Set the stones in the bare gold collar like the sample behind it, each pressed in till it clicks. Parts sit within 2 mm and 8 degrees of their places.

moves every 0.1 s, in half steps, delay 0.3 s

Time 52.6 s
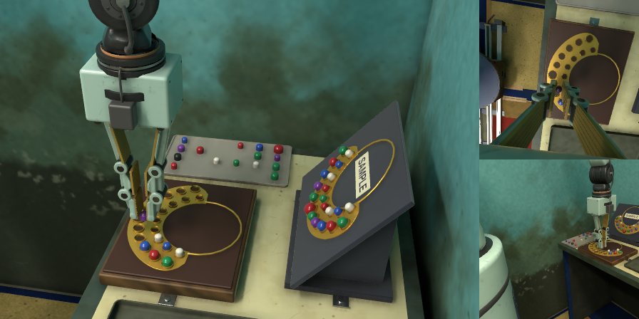C534 R468639426501600501599499485013e430443419

hold
R500512500
R500522500
R500524500
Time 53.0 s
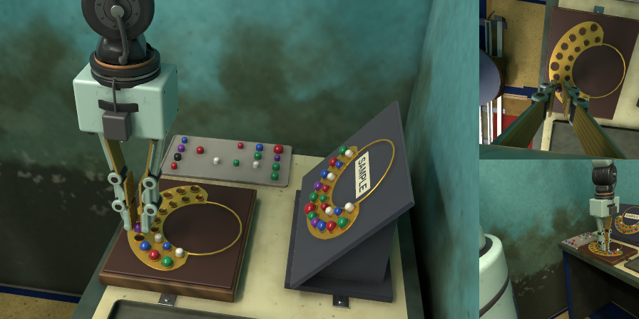C534 R467641422500600500599500485013e431444417

R500518500
R502516499
R500518500
hold
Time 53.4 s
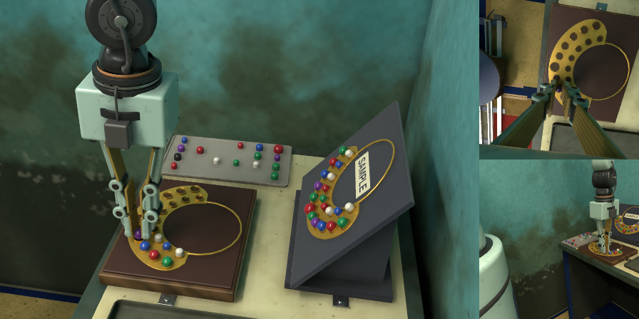C534 R467644422500600500599500485013e433447418

R501516502
hold
hold
R500510500502500499510
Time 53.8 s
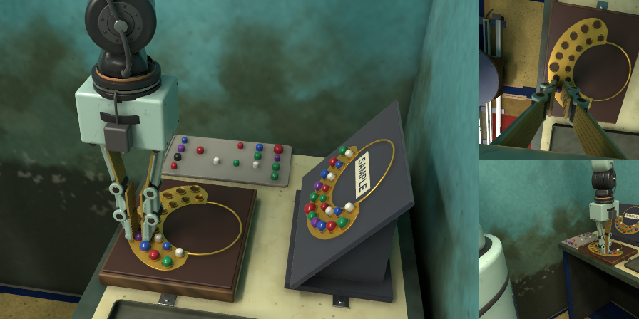C534 R467645422500600500599500485013e433448418

R500504500500500500506
hold
R501502502
hold
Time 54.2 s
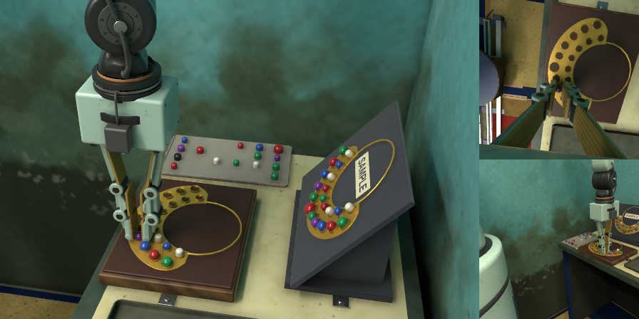C534 R467645422500600500599500485013e433448418

hold
hold
R500496500
R500480500
